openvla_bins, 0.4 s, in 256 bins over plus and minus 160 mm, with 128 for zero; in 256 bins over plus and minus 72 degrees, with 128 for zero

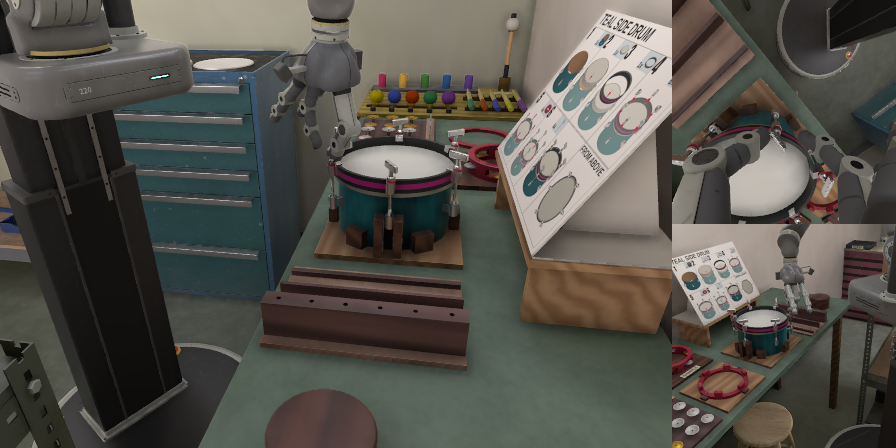R -17 -145 870, -4 84 54, -60 -46 66, 34, tips 0 -30 176, 30 125 157, 0 28 178, -30 125 157. Base. Camera 468, -2 -88 -47

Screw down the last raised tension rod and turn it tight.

106 114 156 128 128 128 60 128 127 128 128 128 128 128 128 128 128 128 128 128 128 128
